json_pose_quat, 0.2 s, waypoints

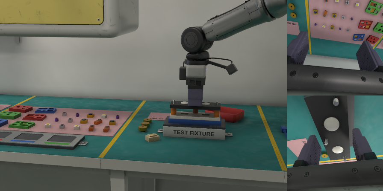R 460 -244 106, 0 0 -100, -100 0 0, 62. L 448 107 295, 0 0 -100, 0 100 0, 94. Base. Camera -658 -294 369, 96 18 -22, 18 -98 0
{"right": {"position": [0.460, -0.244, 0.106], "rotation": [0.001, 0.708, -0.706, -0.001], "gripper": 0.062}, "left": {"position": [0.448, 0.107, 0.295], "rotation": [0.000, 0.000, -1.000, 0.000], "gripper": 0.094}, "base": [0.000, 0.000, 0.000]}

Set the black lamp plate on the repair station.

{"right": {"position": [0.460, -0.244, 0.096], "rotation": [0.001, 0.708, -0.707, -0.001]}, "left": {"position": [0.448, 0.106, 0.295]}}
